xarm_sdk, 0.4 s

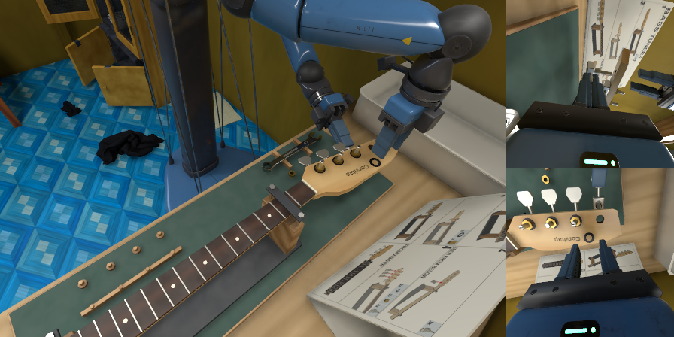R 597 20 203, 0 0 -100, 12 99 0, 35. L 497 71 91, 90 -33 -27, 26 -9 96, 4. Base. Camera 697 -456 605, -44 44 -78, 66 75 6
right.set_servo_cartesian([597.4, 19.7, 202.5, -179.9, -0.1, 173.0])
right.set_gripper_position(320)
left.set_servo_cartesian([497.5, 71.1, 90.6, 106.0, 0.1, 70.2])
left.set_gripper_position(34)
base.move(0.0, 0.0, 0.0)

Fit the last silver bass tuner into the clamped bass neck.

right.set_servo_cartesian([597.4, 19.5, 202.5, -179.9, -0.1, 173.0])
left.set_servo_cartesian([511.0, 66.1, 97.8, 101.7, 0.3, 70.2])
left.set_gripper_position(0)
base.move(0.1, -0.1, 0.0)
